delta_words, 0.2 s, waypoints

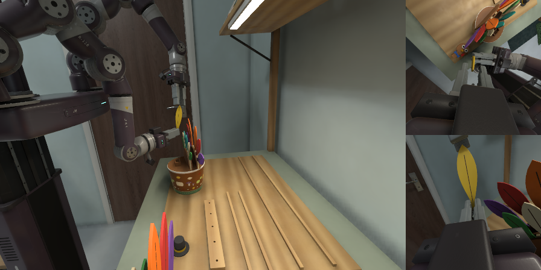R -130 220 776, 64 -3 77, 77 -2 -64, 8. L -105 102 813, -2 94 -33, -62 -27 -73, 24. Base. Camera 413, -2 30 96, 100 6 0

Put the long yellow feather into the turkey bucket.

R right 0 close 8 L left 3 down 15 near 5 tipaway 0 B500500500
